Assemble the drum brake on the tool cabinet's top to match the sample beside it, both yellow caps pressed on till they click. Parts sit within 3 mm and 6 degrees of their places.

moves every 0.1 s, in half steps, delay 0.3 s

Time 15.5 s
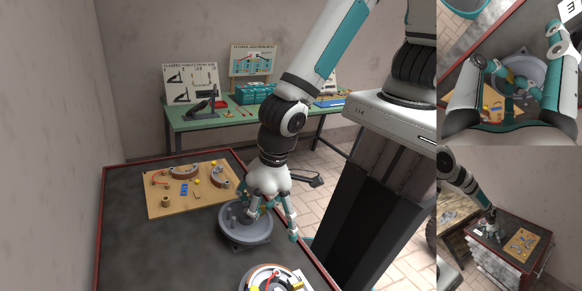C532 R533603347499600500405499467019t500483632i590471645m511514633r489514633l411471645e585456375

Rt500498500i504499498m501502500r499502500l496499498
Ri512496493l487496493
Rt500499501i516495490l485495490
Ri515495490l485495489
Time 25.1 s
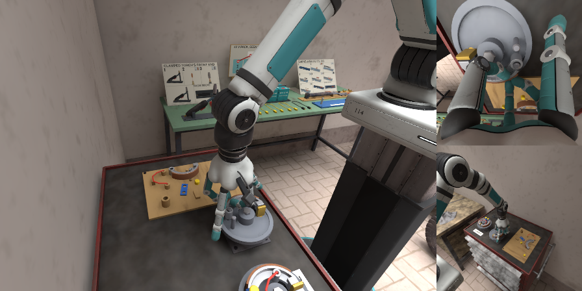C532 R514602352504600506421499561008t500489632i594469644m507510633r494510633l405469643e575464375

R500504500484492484500t500498499i503499498m501501499r499502499l497499498
R500506500480494480500t500497500i505498497r498502499l496498497
R500506500480496478500t500499500
R502506500484496482500t500499501i507497495r499501500l493498495
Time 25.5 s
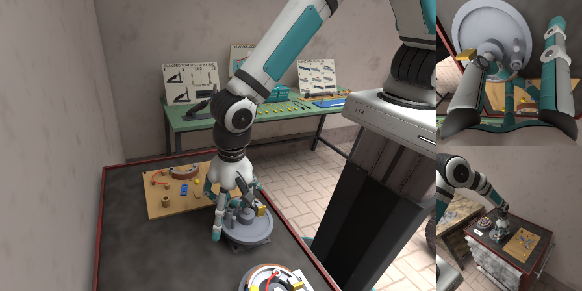C532 R514603351508600501420506559011t500487632i593470644m508511633r492511634l406470644e573466377

R504506500488498490500
Ri504499497
Rl494498496
R502498500
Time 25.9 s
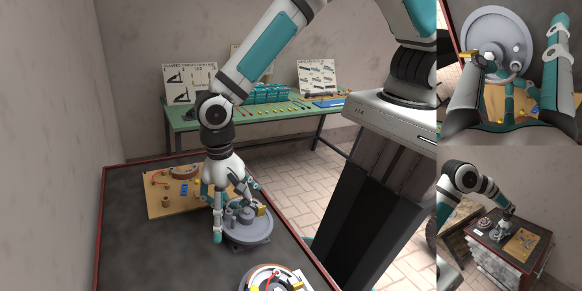C532 R514604350522597489420524555015t500486632i598468642m508513633r491513633l405469643e568471380

hold
Rr500499500
R502492502
R502484502m501498499r500499500
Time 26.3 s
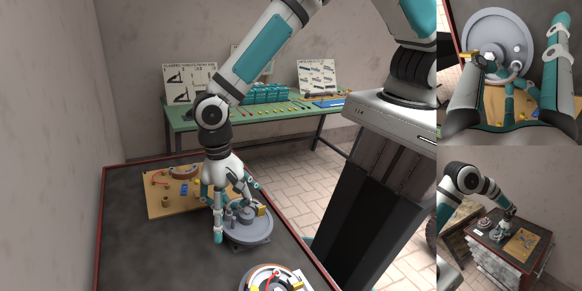C532 R514605350522597487420526555015t500485632i597468642m509513633r491513633l401468640e568471380

R500472504500498500500t500497500i506498496m502500499r499502500l496499497
R498464506498494500500i507497495l492497494
R488466514498482504500i512496490
R478476526496468508500i509497493m500501500r499500499l493498494
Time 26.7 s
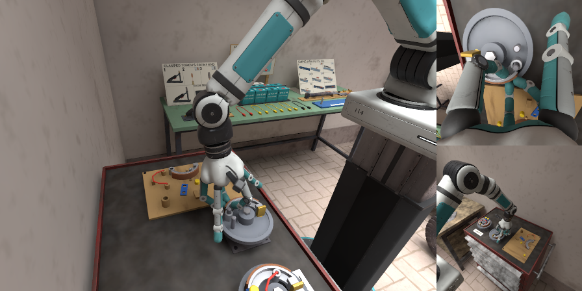C532 R514603350522597487420526554015t500485632i597468642m509513633r491513633l399467639e569469381

R466488542494450510500i505498495l494498495
R452494554494432514500i504499496l495499496
R442498564494418516500i504499497l497499497
R436498570494408518500
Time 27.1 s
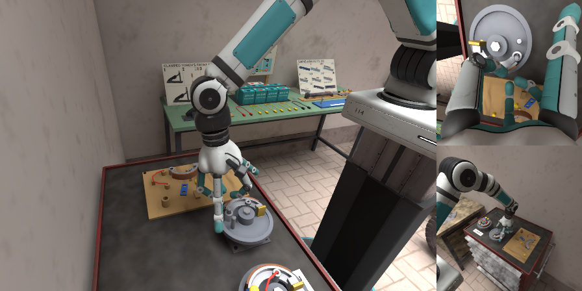C532 R511597354521597489411523538019t500482632i606465635m510513632r490514633l392465633e570468383

R434500574496402516500
R434500574498400514500i504499497
R434508572500402514500i504499496
R436520570502406512500i504499496
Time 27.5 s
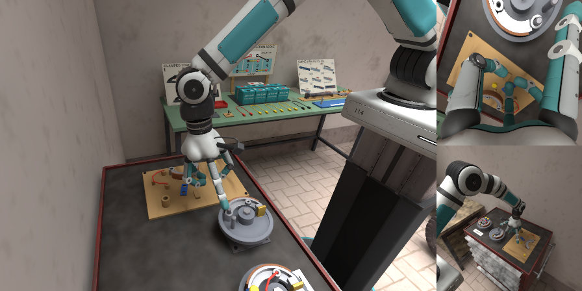C532 R497596368514599495404512476019t500482632i608465634m510514632r489514632l388464630e566471388

R446532560504418508500i503499497
R456538548504434506500
R468536534504452506500
R480528524504468504500
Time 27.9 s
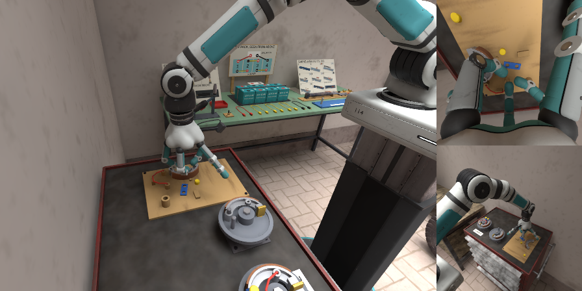C532 R482600384506600503443506418019t500482632i612464630m510514632r489514632l388463629e560479393

R492516512502482502500
hold
hold
R502496500
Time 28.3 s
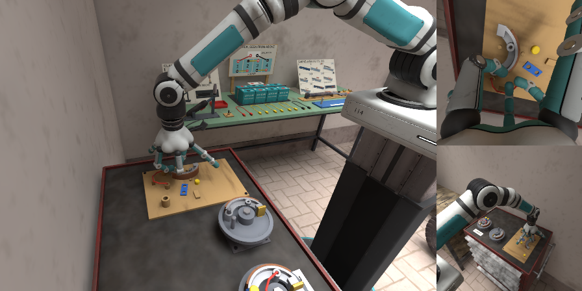C532 R476607391503600506473507404019t500482632i613464629m510514632r489514632l388463629e557485395

hold
hold
R502502500
R502506500
R502512498
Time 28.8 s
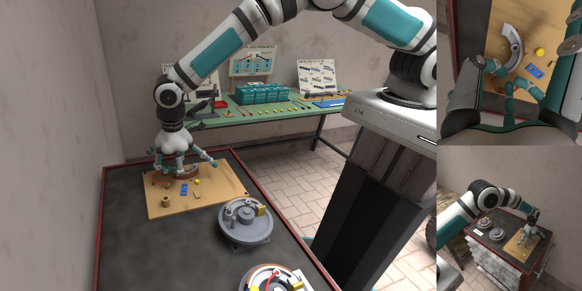C532 R476607391502600507474507404019t500482632i613464629m510514632r489514632l388463629e557485395

R500516498
R502518500
R502518502
R502512502
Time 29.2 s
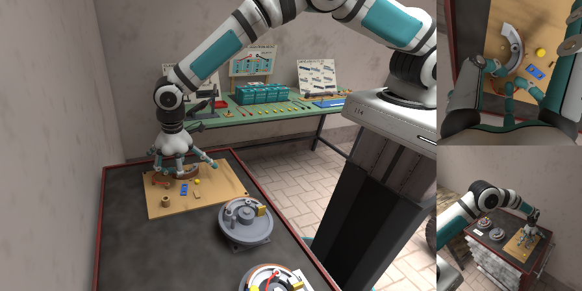C532 R476610390502600507474507404019t500482632i613464629m510514632r489514632l388463629e556487394

R502506500t500502500m499499500r501499500
R502502500t500505500m497497500r503497500
hold
Rt500505500m497496500r503496500
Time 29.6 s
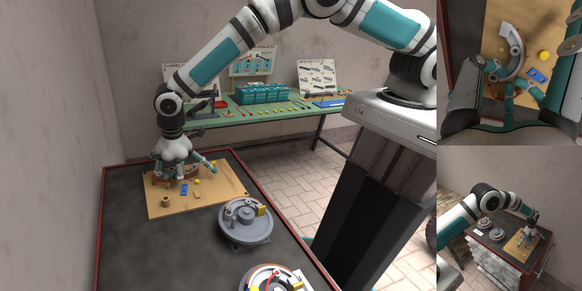C532 R475613390502600507474507404019t500482632i613464629m510514632r489514632l388463629e555489394

Rt500505500m498496500r503496500
Rt500505500m499498500r503496500
Rt500501499m500499499r500499499
Rt500504496i497501502m497496496r502497496l502501502
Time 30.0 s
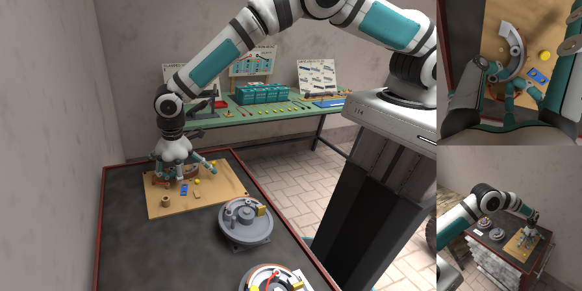C532 R475613390502600507474507404010t500488633i613464629m507511633r492511632l388463629e555489394

Rt500507493i494502505m495493494r504494494l506502505
Rt500509492i494502505m495492493r505492493
Ri494502505l506502505
Rt500508494i494502505l506502505
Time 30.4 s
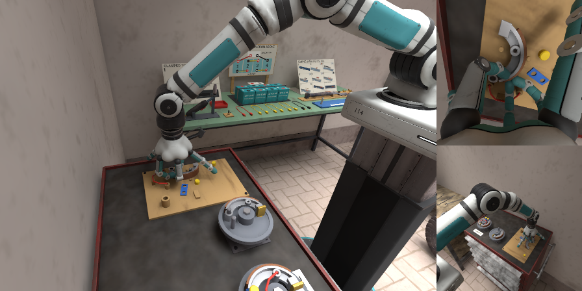C532 R475613390502600507474507404008t500489633i611464631m507511633r493510633l388464630e555489394

Ri494502504m495492493l506502505
Ri494502504l506502504
Ri493502504l506502504
R502496500i493502504l507502504
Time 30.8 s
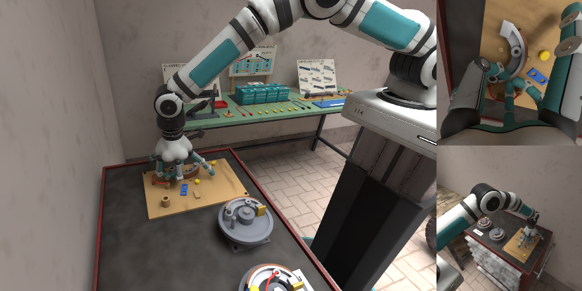C532 R475613390502600506474507404008t500490632i604467636m507511633r493510632l396466636e555489394

R502488500i493502504l507502504
R504474498
R510456492i495501503r506493494l505502503
R518442480
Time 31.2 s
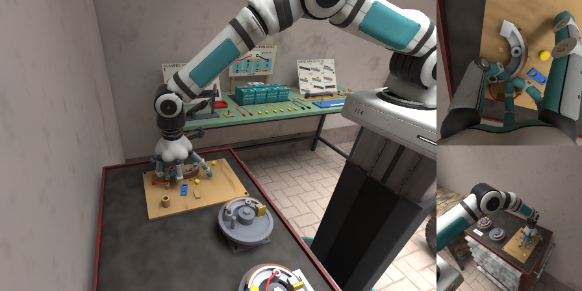C532 R475613390502600507474507404008t500489632i596469641m506511633r493510632l403469641e556489394

R530436464
R542436446498500498500i498501501
R558442428496500496500
R569452414496502496500
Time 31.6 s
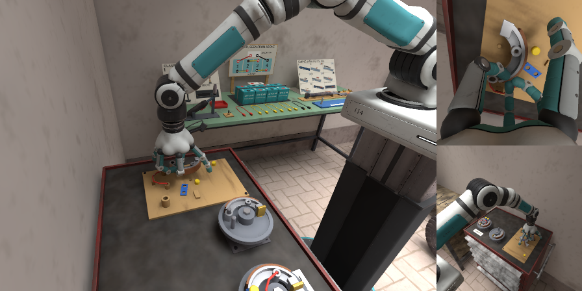C532 R478604387502600506474507404007t500489632i591470644m506510633r493510632l409471645e560479392

R575468404496502496500
R579484400494500496500
R581494398494500496500
R581496400496500496500
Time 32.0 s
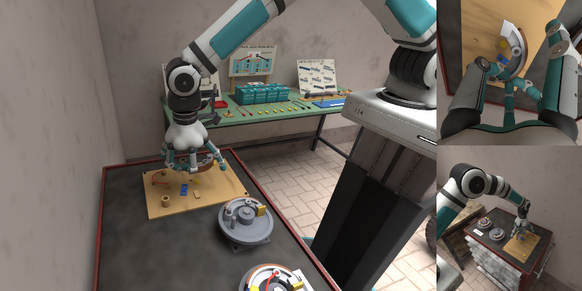C532 R491593370503600504473505404007t500489632i589471645m506511633r493510632l409471645e569468385

R577498406496500496500
R569500414494502496500
R556502428
R544504446496500496500
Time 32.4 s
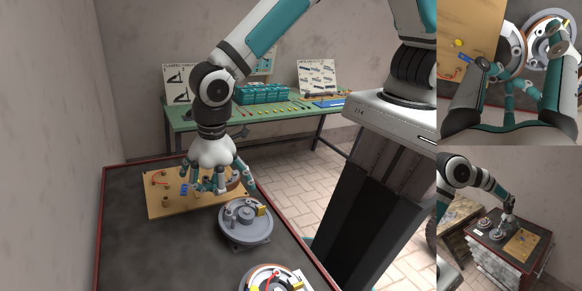C532 R508591348506600501473503404007t500489632i589471645m506510633r493510632l409471645e577462376

R530504464
R518504480
R508502494
hold
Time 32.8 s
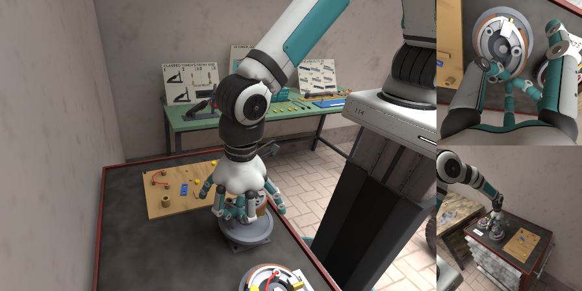C532 R519592333508600499472501404007t500489632i589471645m506510633r493510632l409471645e581461371

hold
hold
hold
hold
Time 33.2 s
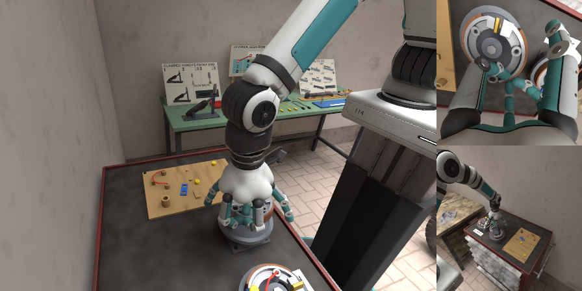C532 R521593331508600498473500404007t500489632i589471645m506510633r493510632l409471645e581462370

Rt500508495m496491493r506493493
hold
hold
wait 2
R502498504500498498500
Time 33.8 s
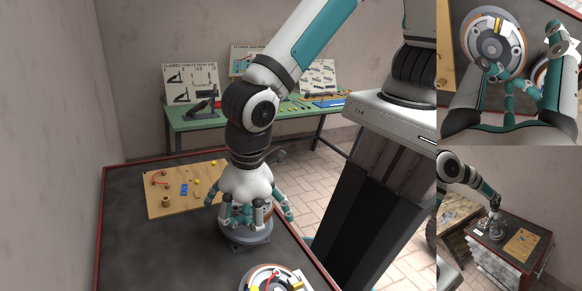C532 R521593331508600498473500404007t500490632i589471645m507510633r493510632l409471645e581462370

R502500504500496498500
R500502504498494500500
R500504504
R502504504
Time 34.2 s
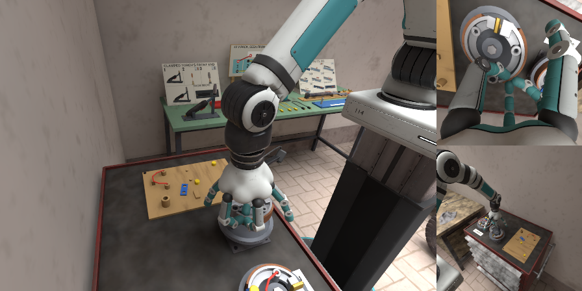C532 R521593331509600498474501404007t500490633i589471645m507510633r493510632l409471645e581462370

R502506502
R500506502
R500506502
R502506502
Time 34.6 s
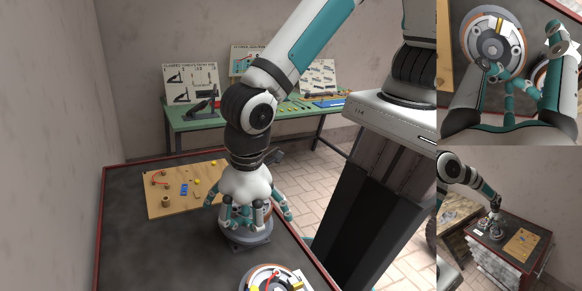C532 R521595332509600498476500403007t500490633i589471645m507510633r493510632l409471645e580463370

R502508504
R500510504
R500510504
R500508504
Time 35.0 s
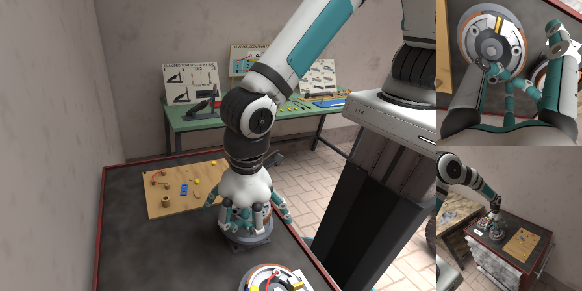C532 R521596331508600498476500403007t500490633i589471645m507510633r494510632l409471645e579464369

R500508504
R500508504
R500508502
R500508502
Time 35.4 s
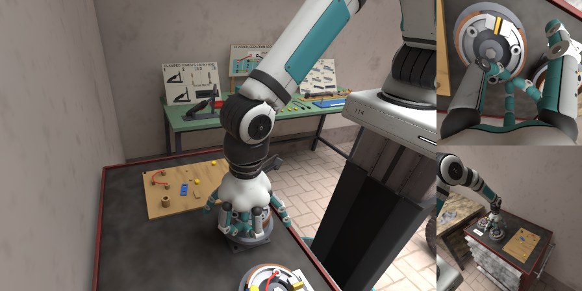C532 R521599331509600498476500403007t500490633i589471645m507510633r494510632l409471645e578465369

R500506504
R502508504t500506496m497493495r503495496
R500510504t500502499m499498499r501498499
R502510504t500499500m500500501r499500500
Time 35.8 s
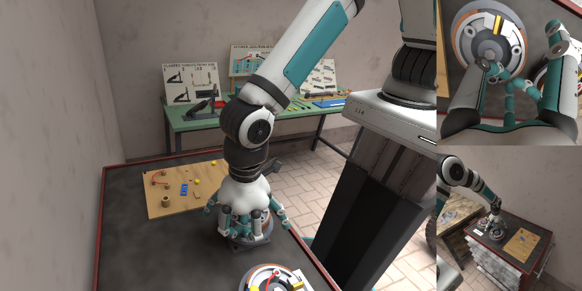C532 R521601331508600498476500403007t500490632i589471645m507510632r494510632l409471645e578466368

R500498502m501500500r499501500
Rt500498501m501501500
Rt500499500r500501500
Rt500497500i502500499m501502500r499502500l499500499
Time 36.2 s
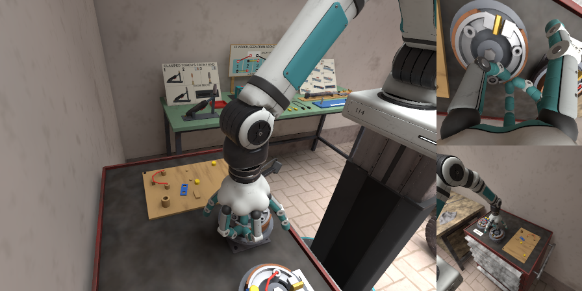C532 R521602331509600498476500403009t500489633i589471645m507511633r493511632l409471645e577466368

Ri507498497m501501500r500501500l494498496
Ri512496493r499501500l488496493
R502498502502500498500i513495492l487496492
R500500504510502496500i513496491l487496491
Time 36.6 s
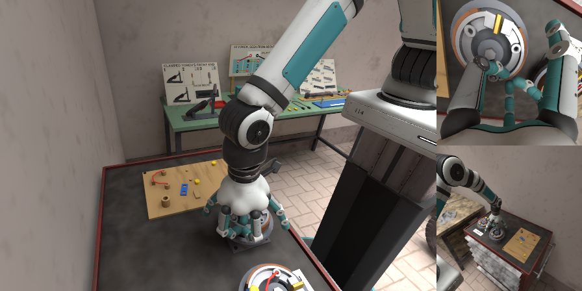C532 R520601331509600498476500403013t500486633i590471645m508512633r492512632l409471645e578466368

R498502504520506494500i511496491l489496491
R498504504528508492500i508497493l492497493
R498506504530508492500i505498495l495498495
R498506506524506494500i503499497
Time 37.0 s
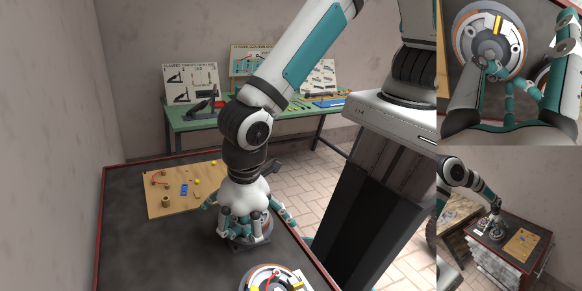C532 R520601332511599503474506403014t500485633i606466635m509512633r491512632l395466635e577468366

R500506504514504496500
R502506504
R502508504i501500500l499500500
R502506504r500499500
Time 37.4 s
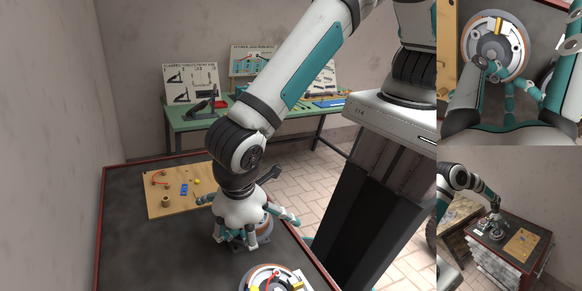C532 R520602332516596521470525408014t500485633i612463630m509513633r491513632l388464630e574475361

R500506504m500499499
R500504504
R500502502
hold
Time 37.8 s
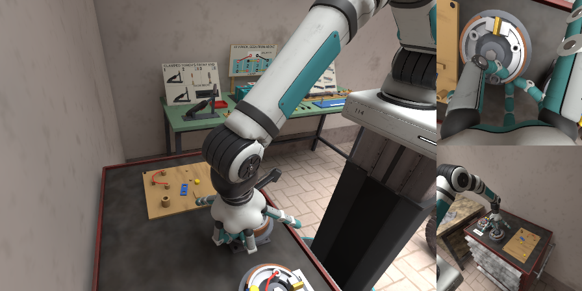C532 R520604332517596522470526408015t500485633i613463629m509513633r491513633l387463629e574476361

R502500504r500499500
hold
hold
R502490504
R502480504
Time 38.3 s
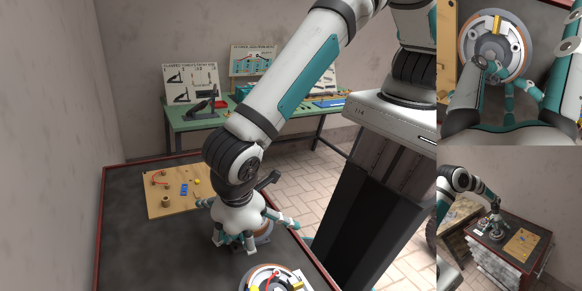C532 R520605332517596522470526408014t500485632i613463629m509512632r491512633l387464629e573477361

R498470506
R492464512498498500500
R478468524496494500500
R462478536494490502500
R444488552492486504500
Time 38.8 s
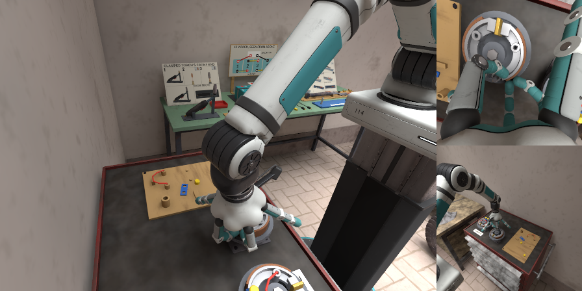C532 R519600333517596522470526408014t500485633i613463629m509512632r491512633l387464629e575473362

R430496566490484504500
R418498578486480504500
R408498585486478506500
R403498589486478508500
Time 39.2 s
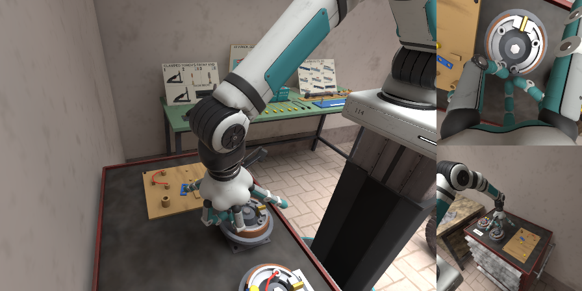C532 R509597342514597518478521405014t500485633i613463629m509512632r491512633l387464629e571473369

R405502587486478508500
R410510583488478508500
R416522579490480508500
R430532566492482508500
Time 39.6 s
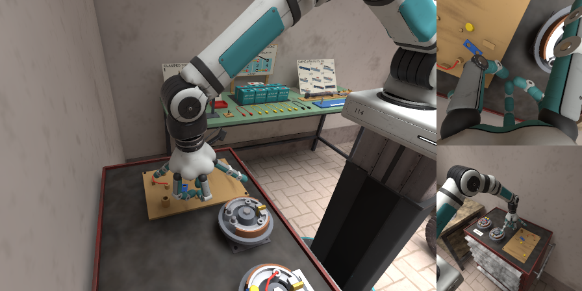C532 R489597359508599509493510401014t500485633i613463629m509512632r491512633l387464629e564478381

R446536552492486506500
R464530534494490504500
R478522522498494504500
R492510510
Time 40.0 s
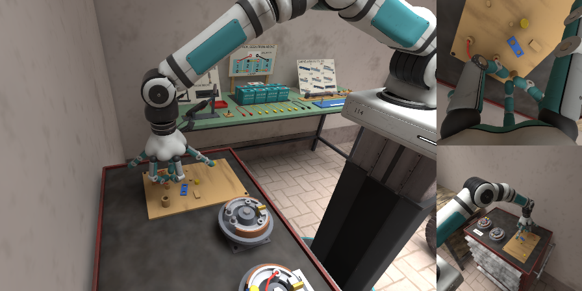C532 R471602375502600502508502400014t500485633i613463629m509512632r491512633l387464629e556489389

R500502504
hold
hold
hold
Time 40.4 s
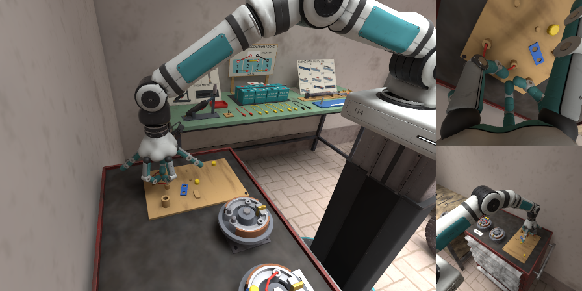C532 R467607379501600501512500401014t500485633i613463629m509512632r491512633l387464629e554493391

hold
hold
R504498498
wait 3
R502500502
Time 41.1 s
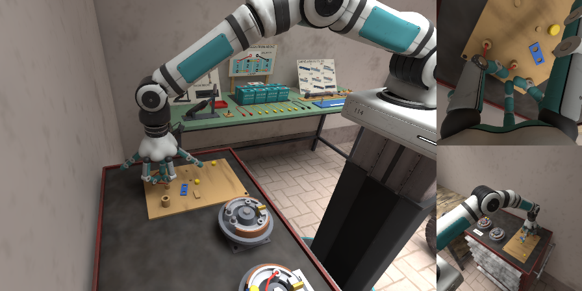C532 R467607379501600501511501401014t500485633i613463629m509512632r491512633l387464629e554493391

R502504502
R502512502498498502500
R502516502
R502518502
R502518502
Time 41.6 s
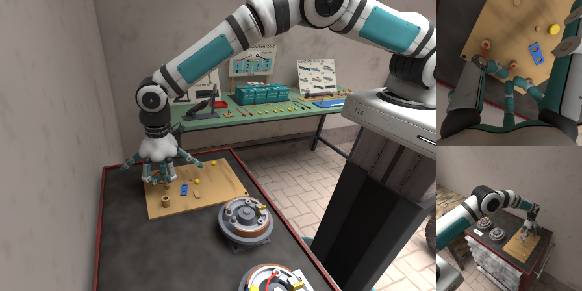C532 R467608379500600500512500401014t500485633i613463629m509512632r491512633l387464629e554493391

R502516502
R502508500t500502500m499499500r501499500
Rt500505500m497496500r503496500
R502498500t500505500r503496500
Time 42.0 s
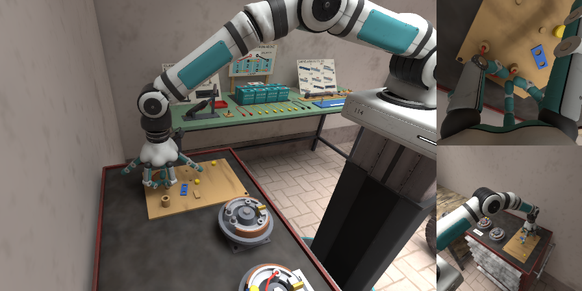C532 R467612379500600500512500401014t500485633i613463629m509512632r491512633l387464629e553496391

Rt500505500m497496500r503496500
Rt500505500m497496500r504496500
Rt500505500m496496500r505495501
Rt500501499m499499499r502499498
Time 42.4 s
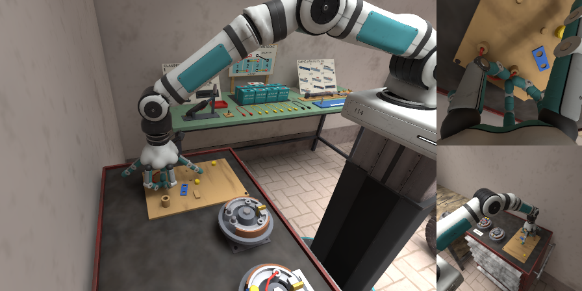C532 R467613379500600500512500401006t500490633i613463629m507509633r493509633l387464629e553496391

Rt500502496i499500501m497498496r503498495l501500501
Rt500505494i496501504m496496494r504496493l504501504
Rt500506494i493502506m495495494r505495493l507502506
Rt500506496i493502506r505495495l507502506
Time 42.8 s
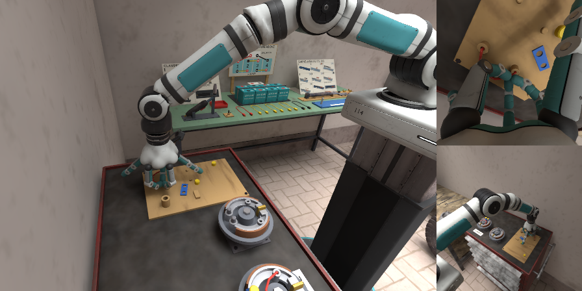C532 R467613379500600500512500401002t500492633i613463629m507507634r494507635l387464629e553496391

R502496502i494502505l506502505
R502486502i494502505l506502505
R502474500i494502505l506502505
R506458496
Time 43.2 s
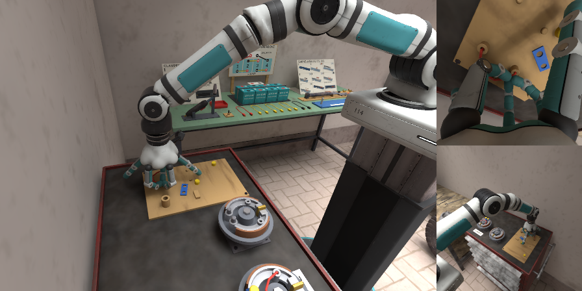C532 R467613379500600500512500401002t500492632i606465635m506507633r494507633l394466635e553496391

R516446492
R532438480
R550440470500502498500
R570450454500504498500
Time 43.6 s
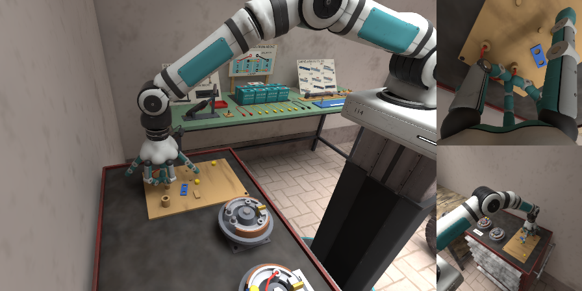C532 R467607378500600500512500401001t500493632i600467640m506507633r494507633l400468640e556490391

R586466443500504500500
R600482433500504500500
R610492429500504498500
R614498427500504498500
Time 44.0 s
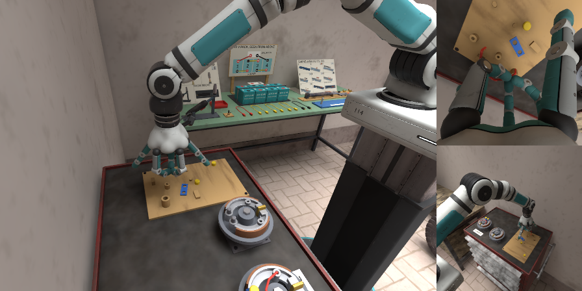C532 R479595370500600500510500401001t500493632i600467640m506507633r494507633l400468640e565474386

R612498427500504500500
R608498431500504500500
R602498437498504498500
R586502447498504498500
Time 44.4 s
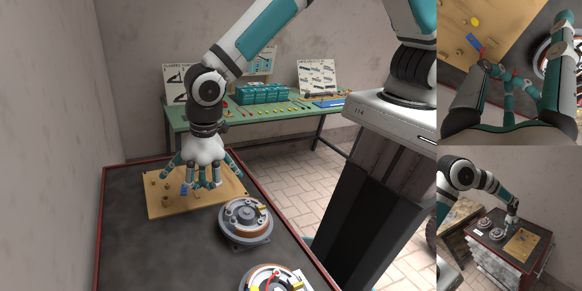C532 R503594354499600500507500400001t500493632i600467640m506507633r494507633l400468640e577462379

R566504458
R544506472500502498500
R528504484
R514502494
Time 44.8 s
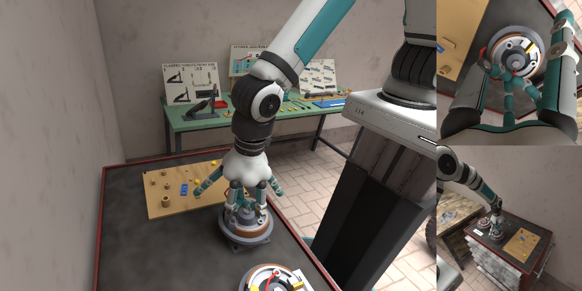C532 R523594341499600500504500400001t500493632i600467640m506507633r494507633l400468640e585456373

hold
Rt500505496r505494494
hold
hold
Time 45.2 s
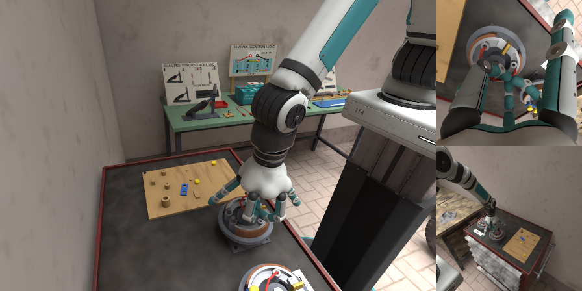C532 R529596337500600500503500400001t500493632i600467640m506507633r494507633l400468640e586456372

hold
R502498504
hold
R500498504
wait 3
R502500504
R502502504502498502500
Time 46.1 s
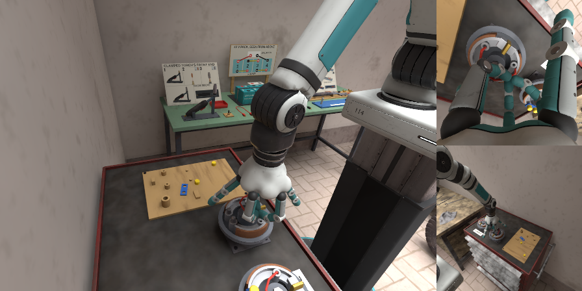C532 R528596337500600500503500400001t500493632i600467640m506507633r494507633l400468640e586456372

R500504502506496504500
R500506502510496506500
R500508502508496504500
R502506502506498502500
R502506504
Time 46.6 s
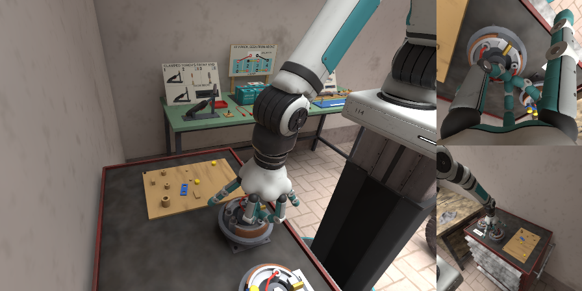C532 R528597338497600504505504400001t500493632i600467640m506507633r494507633l400468640e586457370

R502506504
R500506504
R500506502
R500508502
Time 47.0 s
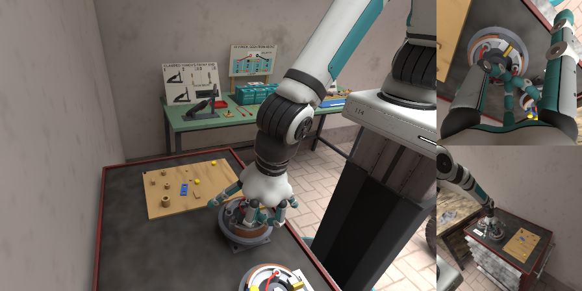C532 R528599338497600507506507400001t500493632i600467640m506507633r494507633l400468640e586458369

R502508502
R502508504
R502506504
Rt500502499m498497498r503497497
